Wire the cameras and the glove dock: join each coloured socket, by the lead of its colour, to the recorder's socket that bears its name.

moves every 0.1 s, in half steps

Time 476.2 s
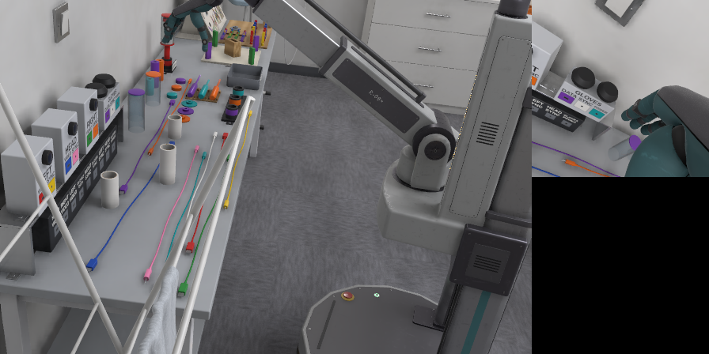C529 R460625653500600499405500531093t515490622i521603619m504605623r487605619l472601598e508588646

R500500502
B501504500
R498500502 B502515500
B504529500
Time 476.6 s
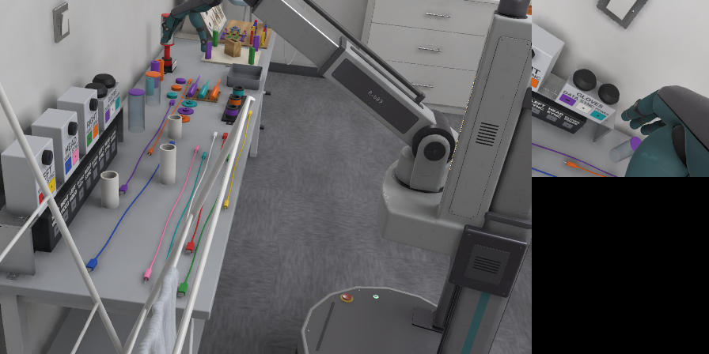C529 R458625651500600499405500531093t515490622i521603619m504605623r487605619l472601598e507588644

B506543501
B508552501
B509558500
B509559500
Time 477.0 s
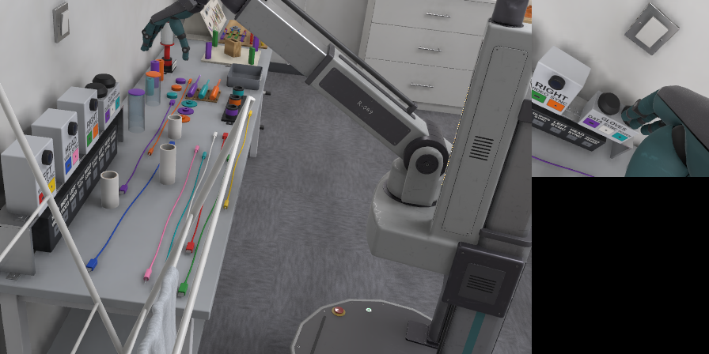C529 R447625629500600499405500531093t515490622i521603619m504605623r487605619l472601598e497588625

B508556501
B507549501
B505539500
B504526500
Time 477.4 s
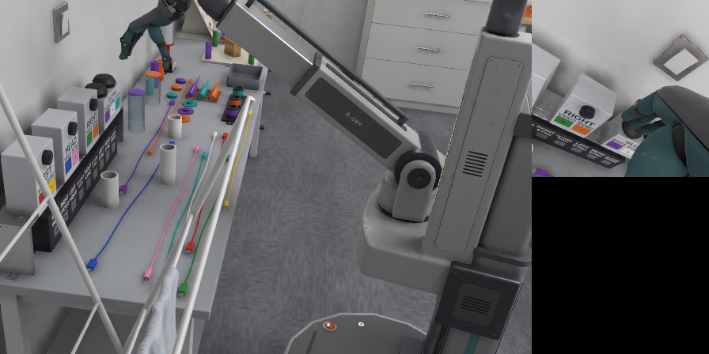C529 R439625612500600500405500531093t515490622i521603619m504605623r487605619l472601598e488588605

hold
hold
hold
hold
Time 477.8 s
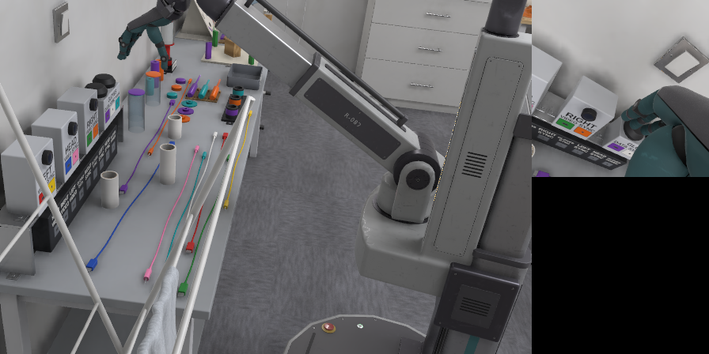C529 R438625611500600499405500531093t515490622i521603619m504605623r487605619l472601598e487588603

hold
hold
hold
R508516509t500501500i500499501m500498500r500498500l500499501
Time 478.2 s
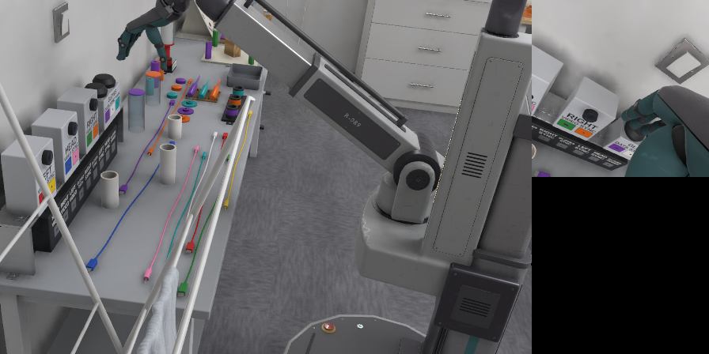C529 R438625610500600500405500531093t515490622i521603619m504605623r487605619l472601598e487588603

R515536518500498500500t500505500i500496502m500495500r500495500l500497502
R525560528500496500500t500508500i500492502m500492500r500492500l500494503
R534576535500494500500t500511500i500490503m500490500r500490500l500493504
R538586536500494500500t500511500i500490502m500489500r500489500l501492504
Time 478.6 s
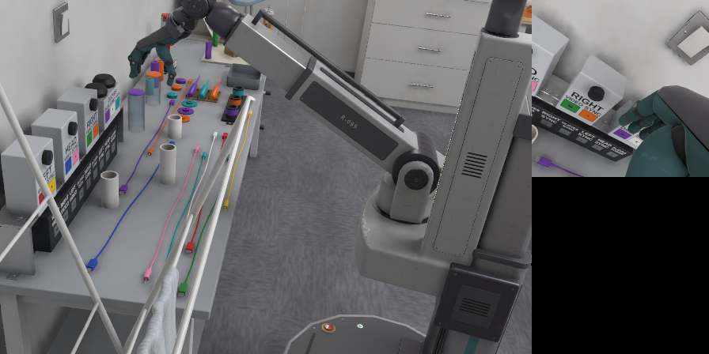C529 R444639616500600500404500528080t515500622i521594622m504596623r488595620l472595602e492599607

R539586538500494500500t500511500m500489500r500489500l501493503
R537588538500494500500t500504500i500493501m500495500r500496500
R537588538500494498500t500502500i500495501m500495500r500496500l500496501
R537586538500496498500l500497501
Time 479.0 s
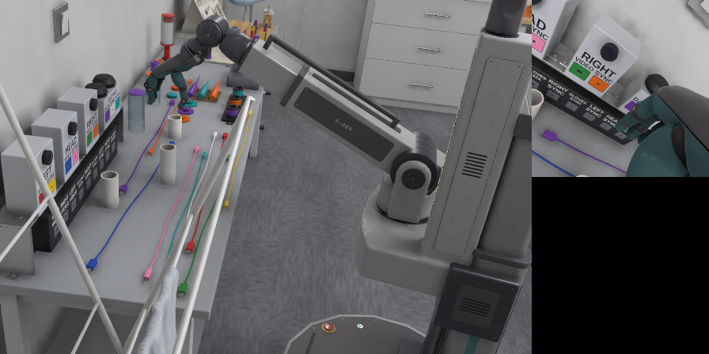C529 R452658623500600499403500524065t515507622i521586623m504587623r488588620l472588605e501616614

R535586537500496500500t500502500i500498500
R524586533502496500500t500503500
R509582527502496500500t500505500m500498500r500499500
R493566517t501517498i500493500m500495499
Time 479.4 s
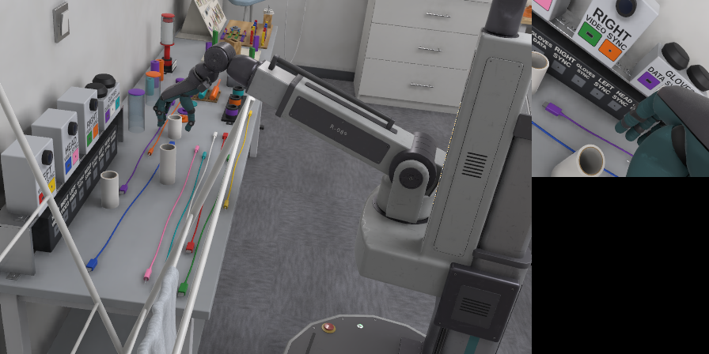C529 R456676630500600500402500521059t515511622i521585623m504585623r488586620l472587605e507631620

R481546507t500500499i500499500m500499500
R484524503t500497500i500502500m500502500
Ri500504500
hold
hold
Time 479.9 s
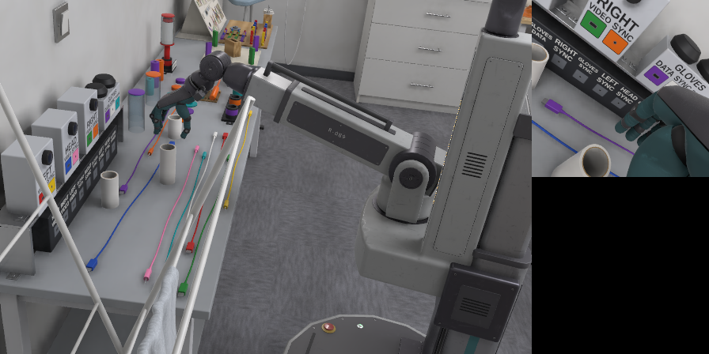C529 R454680630500600500402500521060t515511622i521585623m504585623r488586620l472587605e505637621

R498514498t500499500
R497528496498498500500
R498536498
R498534500
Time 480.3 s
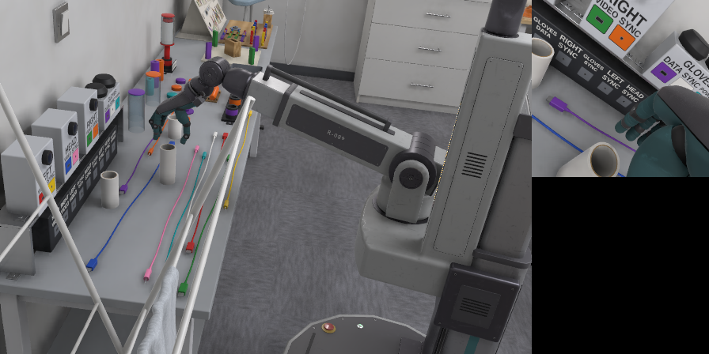C529 R454685629500600500402500520060t515510622i521585623m504585623r488586620l472587605e505641620

R500532500
R500532500
R500528500
R500526502
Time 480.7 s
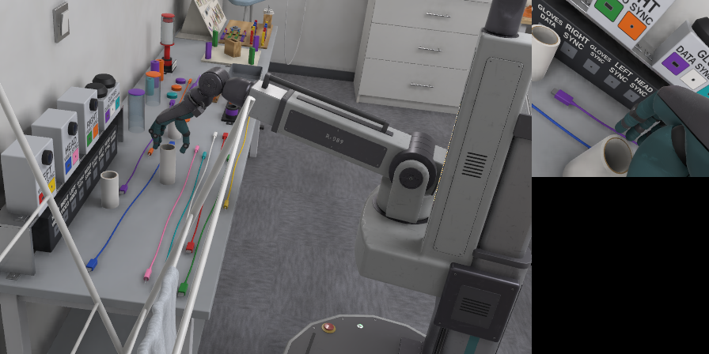C529 R454691629500600500402500520060t515510622i521585623m504585623r488586620l472587605e505646620

R498514502
R498504502
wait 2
Rt500503500i500498500m500497500r500497500l500498500
Rt500505500i500496500m500495500r500496500l500497501
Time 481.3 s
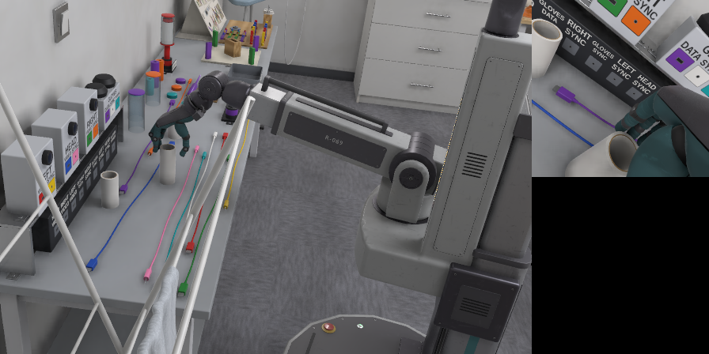C529 R454693629500600500402500520060t515510622i521585623m504585623r488586620l472587605e505648620

Rm500495500r500496500l500499501
Ri500497500m500495500r500496500
Ri500497500m500495500r500495500l500498501
Rt500501500i500496500m500495500r500495500l500496501
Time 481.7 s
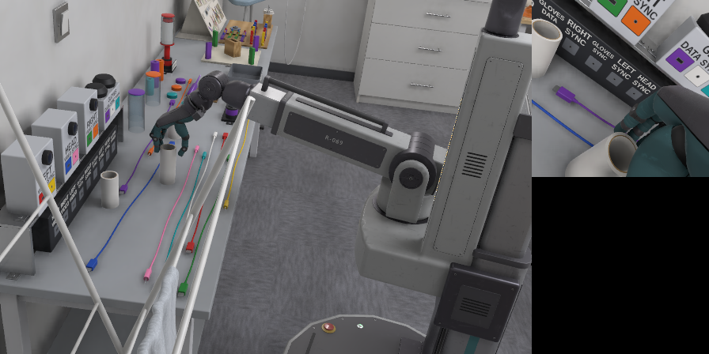C529 R454693629500600500402500520050t515515622i521581623m504579623r488581620l472585606e505648620

Rt500502500m500495500r500495500l500496501
Rt500503500i500496500m500495500r500494500l500495501
Ri500495500m500495500r500494500l500495501
Rt500503500i500494500m500495500r500494500l500496501
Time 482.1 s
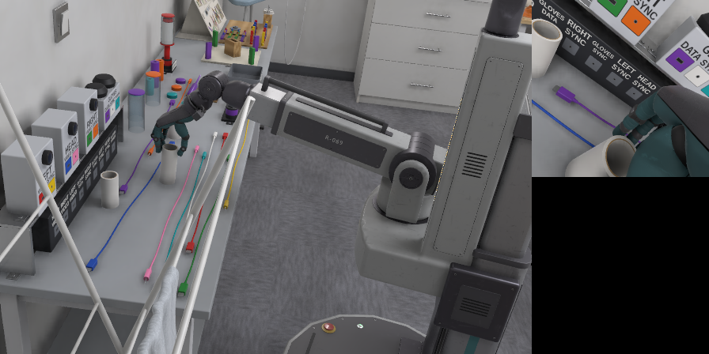C529 R454693629500600500402500520042t515517622i521575623m504573623r488573620l472578607e505648620

Rt500499500i500493500m500500499r500494500l500495501
Ri500493500m500501500r500494500l500495500
Rt500502500i500498500m500499500l500494500
Rt500509499i500498500m500497500l500493500
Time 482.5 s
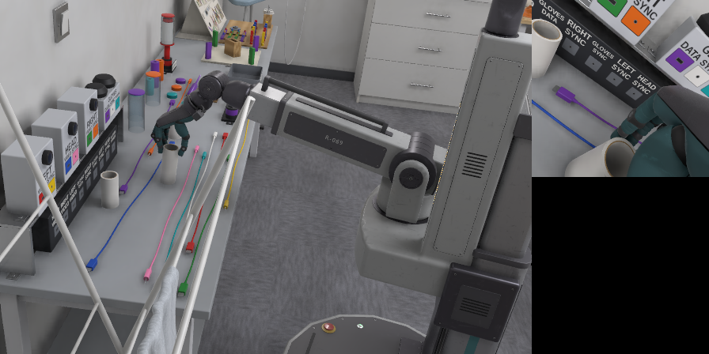C529 R454693629500600500402500520041t515515622i521570623m504573623r488566620l472573608e505648620

Rt501511498i500498499
Rt500507498
Rt500507499i500495499m500497499
Rt500507499i499494499m500496499
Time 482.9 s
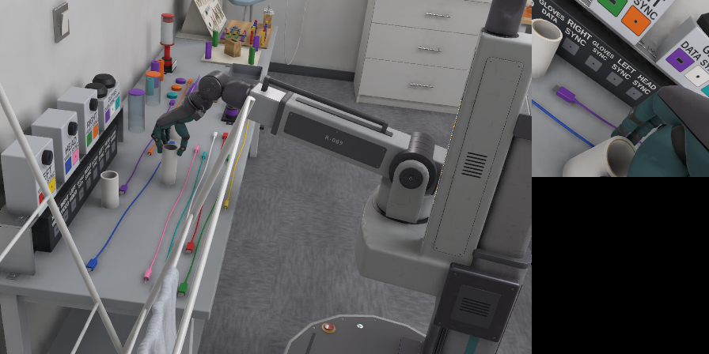C529 R454693629500600500402500520038t515518622i521571623m504572623r488565620l472567608e505648620

Rt501508499
Rt501510498i500493499m500495499r500499500l500499500
Rm500496499
R500490500i500493499
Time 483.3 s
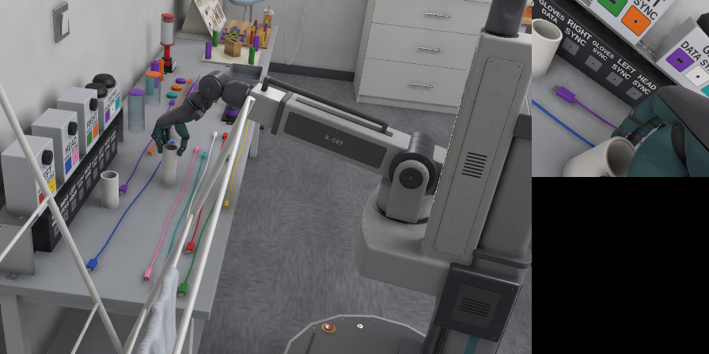C529 R454693629500600500402500520037t515519622i521570623m504571623r488564620l472566608e505648620

R500470502t501511498
R498452502m500496499
R498442502
R498436500t501511498i500493499
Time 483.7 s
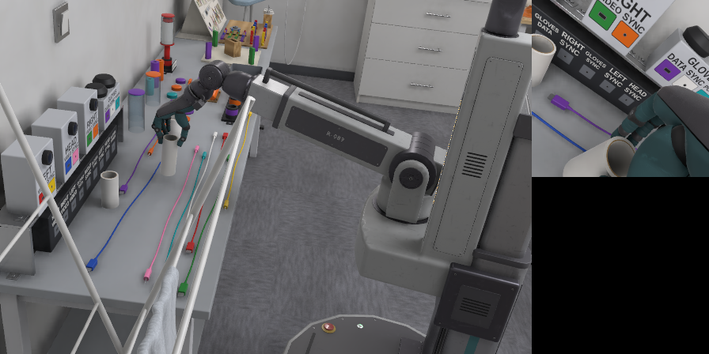C529 R454686629500600500402500520036t515519622i521570623m504571623r488564620l472566608e505640620

R500436500t501512498i500492499m501495499
R499438506
R501440516500502498500i499492499
R505454542500504498500
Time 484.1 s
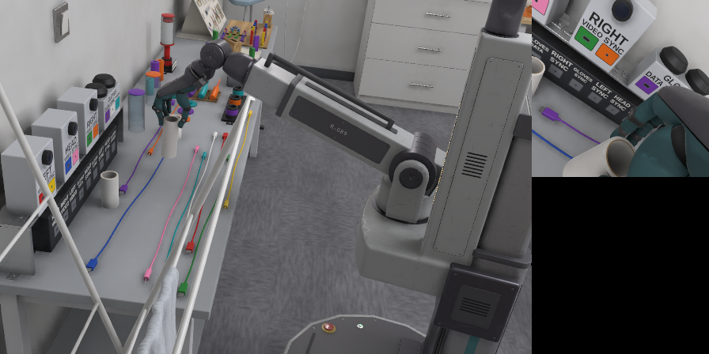C529 R454672630500600500402500520036t515519622i522570623m504570623r488564620l472566608e504629621

R509476578500506500500
R513492603500508500500
R515500611500510500500
R515502611500510500500
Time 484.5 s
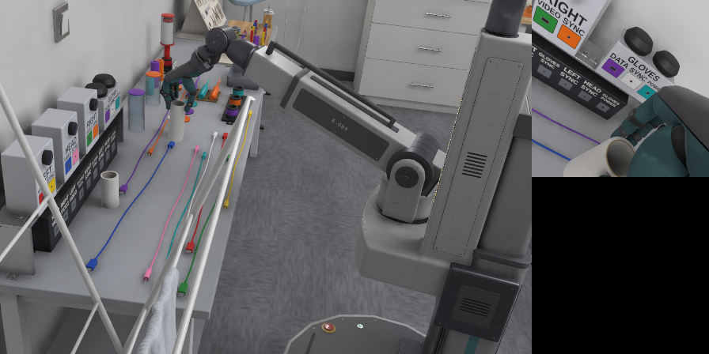C529 R457667649500600499403500526036t516519622i521570623m504570623r488564620l472566608e506626636

R515502611500510500500
R515500611502510500500
R515500611502510500500
R515502611502510500500
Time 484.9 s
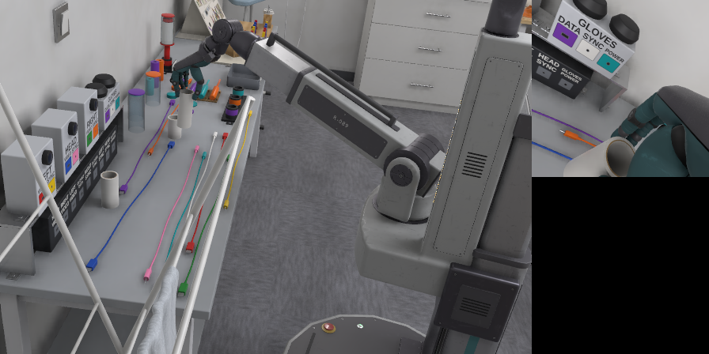C529 R460668670500600499405500532036t516519622i521570623m504570623r488564620l472566608e507626655

R514502609500508500500
R514500609500508500500
R515500611502510500500
R515500611502510500500
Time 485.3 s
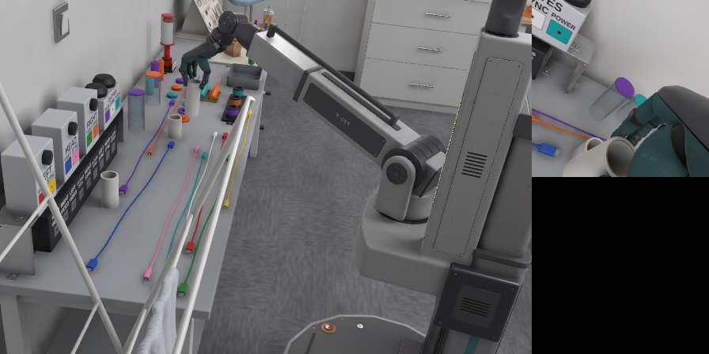C529 R463668697500600499408500539036t516519622i521570623m504570623r488564620l472566608e508625674

R514500609502510500500
R514500609502510500500
R514502609502510500500
R514502609500510500500
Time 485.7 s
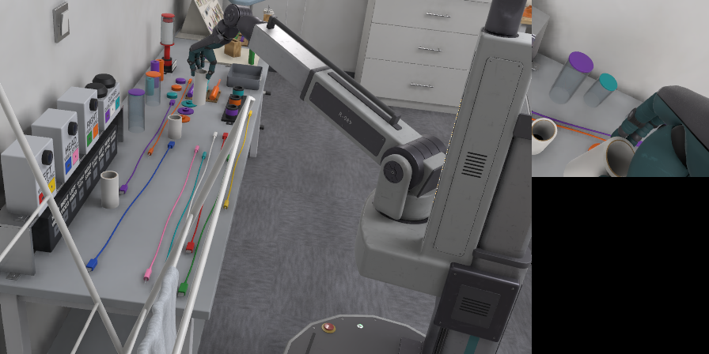C529 R467668720500600499411500545036t516519622i521570623m504570623r488564620l472566608e510625694

R512500609500510500500
R512506597502508500500
R511518575502506500500
R506534546502504500500
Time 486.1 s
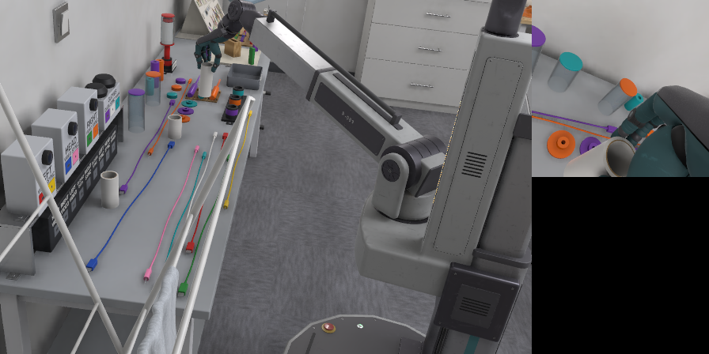C529 R470670741500600499414501550036t516519622i521570623m504570623r488564620l472566608e510626711

R501546520
R501552504
R500556500
R500556500
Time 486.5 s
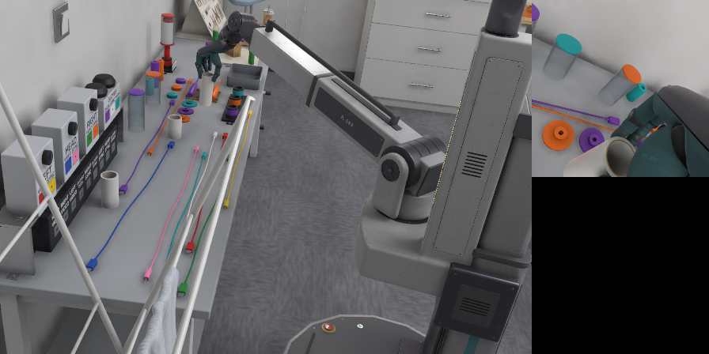C529 R470681744500600500414500551036t516519622i521570623m504570623r488564620l472566608e511635713

R498554498
R498546498
R498536498
R500526500
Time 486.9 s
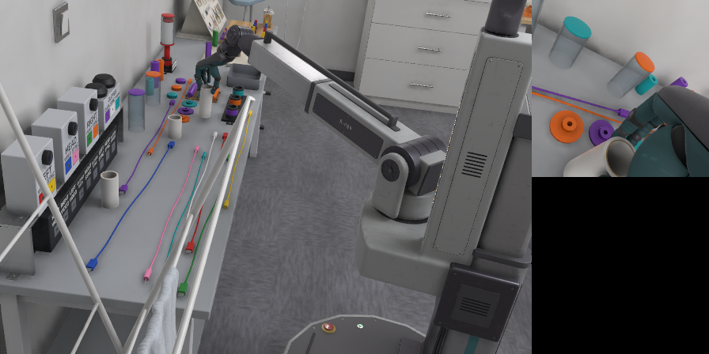C529 R470691743500600500414500551036t516519622i521570623m504570623r488564620l472566608e511644713

R500520500
R500514500
hold
hold
Rt500506499i500496499m500498499
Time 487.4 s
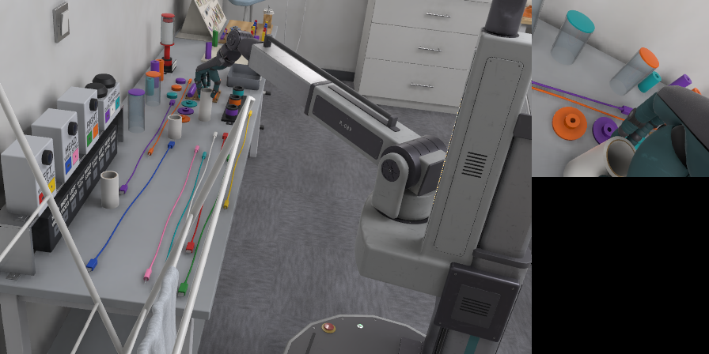C529 R470693743500600500414500551036t515519622i521570623m504571623r488564620l472566608e511647713

Rt500499500i500499500m500500499
Ri500501500m500501500r500501500l500501500
Rt500499500
Ri500501500m500501501r500502500l500502500
Rt500499500i500501500m500501500r500502500l500502500
Rt500496500i500505500m500505500r500506500l500506500
Rt500492499i500512499m500511499r500511500l500511499
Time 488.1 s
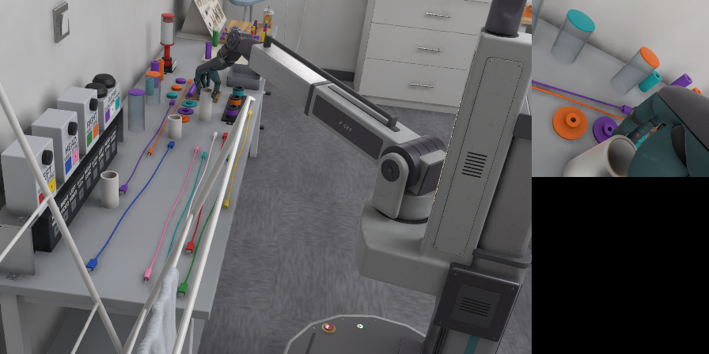C529 R470694743500600500414500551045t515515622i521575623m504575623r488569620l472571608e511647713

Rt500491500i500512500m500512500r500514500l500516498
Rt500494500r500515500l500514497
Rt500499501i500503500l500508498
Rt500501500m500501500
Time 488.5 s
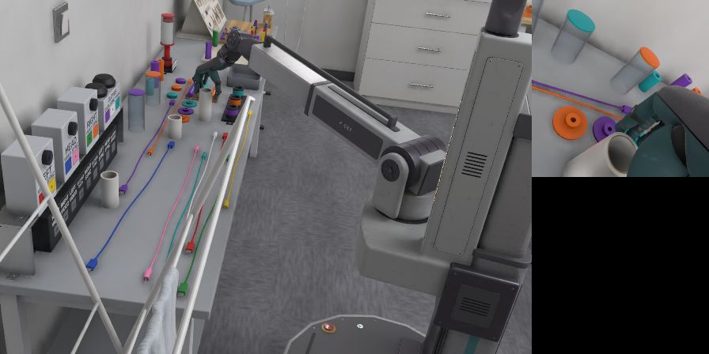C529 R470694743500600500414500551062t515509622i521585623m504585623r488585620l472586605e511647713

hold
hold
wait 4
R498494500
R498478500
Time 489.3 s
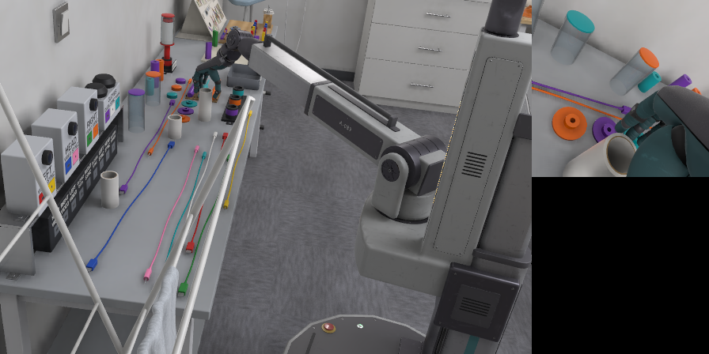C529 R470693743500600500414500551061t515510622i521585623m504585623r488586620l472586605e511646713

R500464500
R500458500
R504456499
R510456498
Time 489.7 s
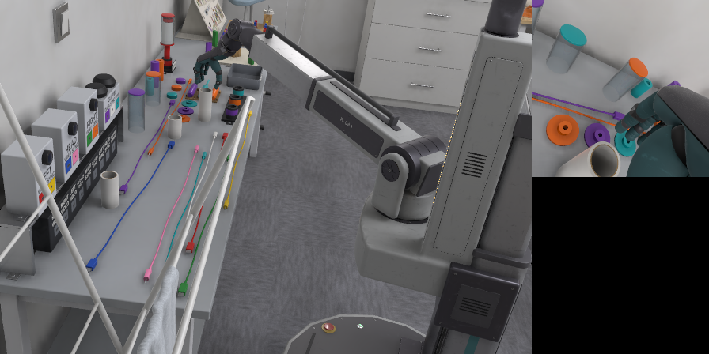C529 R470685743500600500414500551061t515510622i521585623m504585623r488586620l472586605e511639713

R526458498
R544464497
R550472496
R544476497
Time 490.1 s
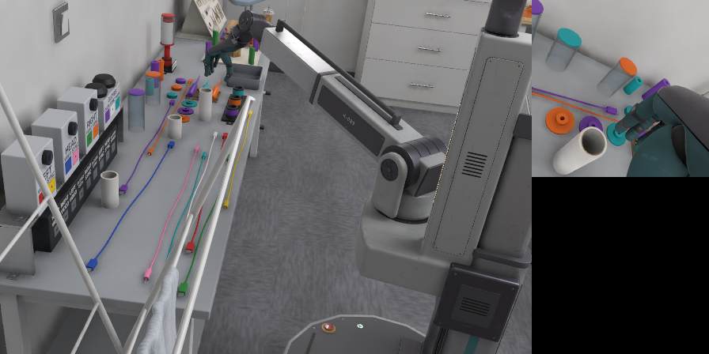C529 R480676743500600500414500551061t515510622i521585623m504585623r488586620l472586605e518633712

R530484497
R512494498
hold
hold
hold
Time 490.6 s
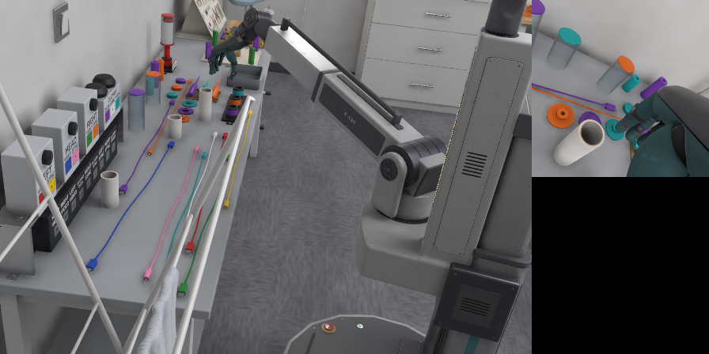C529 R482675742500600500414500551061t515510622i521585623m504585623r488586620l472586605e522631711

R492500479
R486500456500496500500
R478500427500494500500
R470502408500492500500
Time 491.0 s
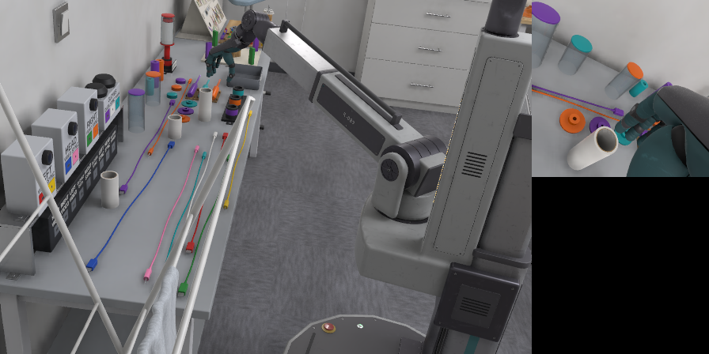C529 R480675734500600500413500549061t515510622i521585623m504585623r488586620l472586605e520631704

R467502400500490500500
R467502400500490500500
R467502398498490500500
R467502398498490500500
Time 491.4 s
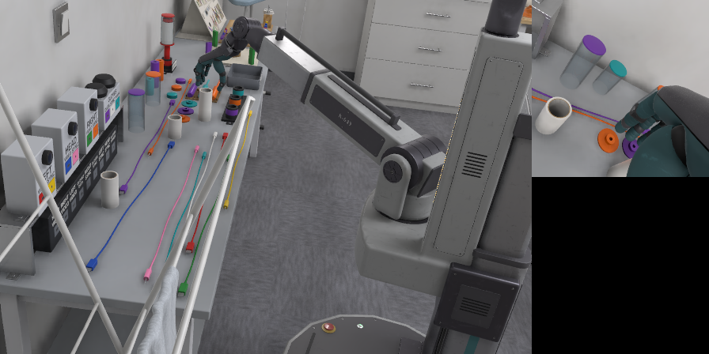C529 R474676715500600501410500544061t515510622i521585623m504585623r488586620l472586605e516632686

R467502398500490500500
R467502398500492500500
R467502398498492500500
R467502398498490500500
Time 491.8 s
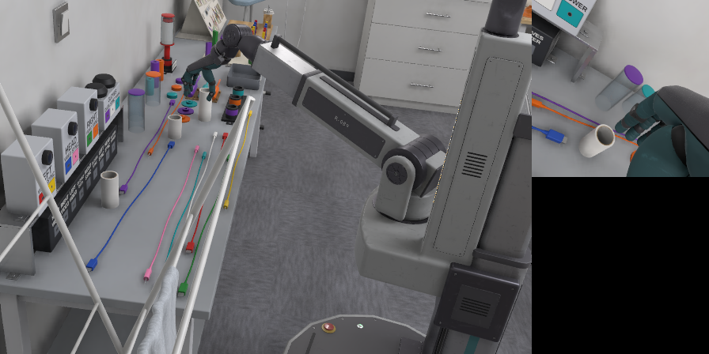C529 R466676690500600501407500537061t515510622i521585623m504585623r488586620l472586605e512633668

R467502398498490500500
R467502398498490500500
R467500398500490500500
R467500400500490500500
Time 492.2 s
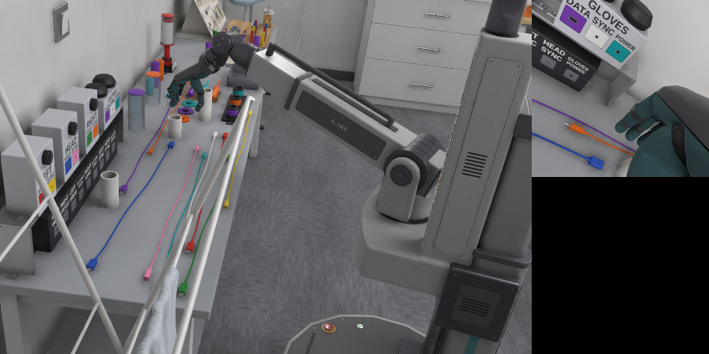C529 R459676668500600501405500530061t515510622i521585623m504585623r488586620l472586605e507633650

R467502400498490500500
R467502400498490500500
R469502398498490500500
R469502398498490500500
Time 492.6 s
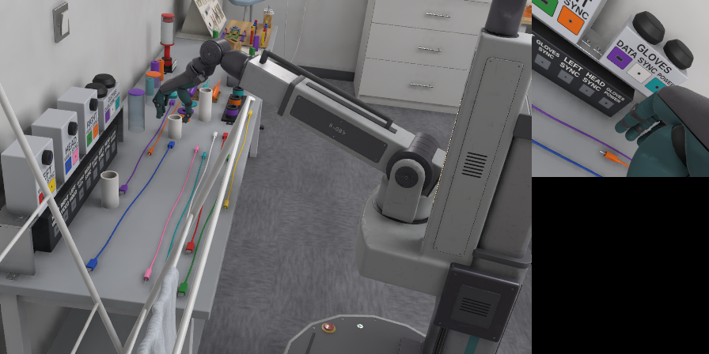C529 R452677646500600500403500523061t515510622i521585623m504585623r488586620l472586605e502633633

R467502400498492500500
R467502400500492500500
R467502400500490500500
R467502400498490500500
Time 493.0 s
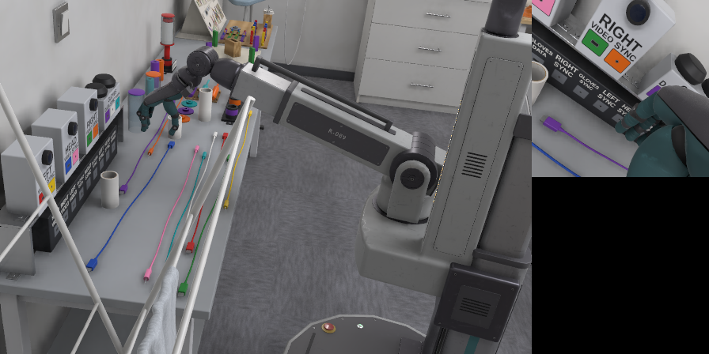C529 R445677624500600501401500517061t515510622i521585623m504585623r488586620l472586605e496634617

R467502400498490500500
R467502400498490500500
R462504405498490500500
R455510414498492500500
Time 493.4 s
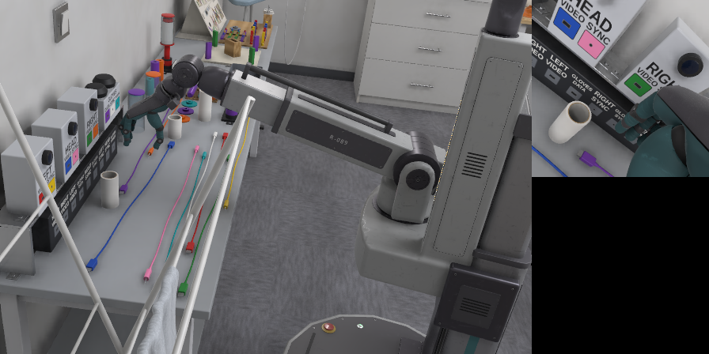C529 R439677605500600500401500511061t515510622i521585623m504585623r488586620l472586605e490634601

R441522441498494500500
R432532469
R436532491500498502500
R452526502
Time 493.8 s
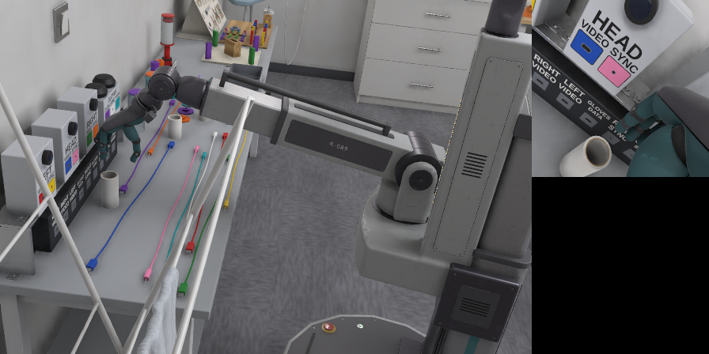C529 R425683593500600500400500507061t515510622i521585623m504585623r488586620l472586605e477638594

R473514507
hold
hold
hold
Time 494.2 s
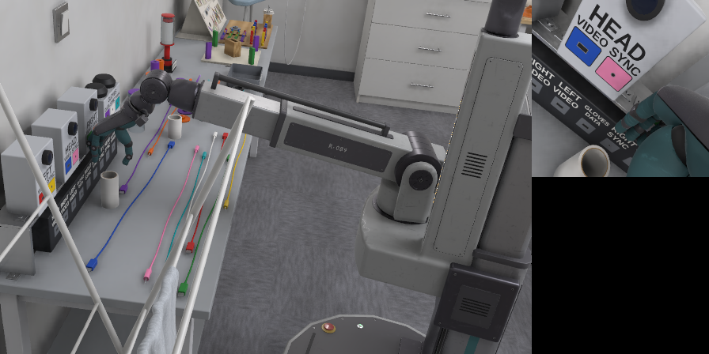C529 R421685594500600501400500507061t515510622i521585623m504585623r488586620l472586605e474640594

hold
hold
hold
R499498504
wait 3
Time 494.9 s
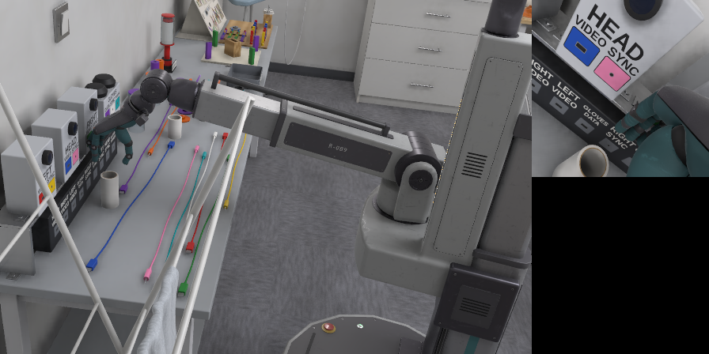C529 R421685594500600501400500507061t515510622i521585623m504585623r488586620l472586605e474640595

R502514498
R501530496498500498500
R501536496
R502534498
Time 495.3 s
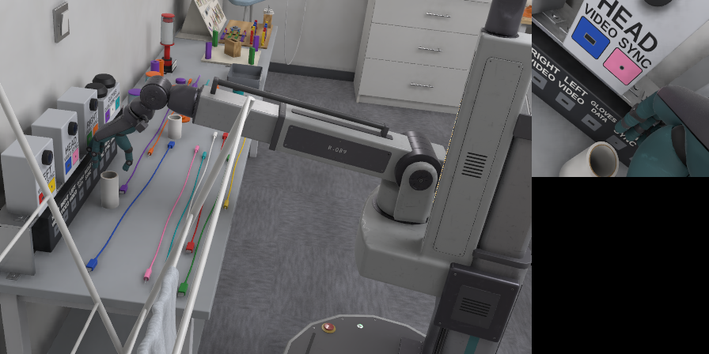C529 R421690593500600500400500507061t515510622i521585623m504585623r488586620l472586605e474644594

R502534498
R500530500
R500526502
R501526504
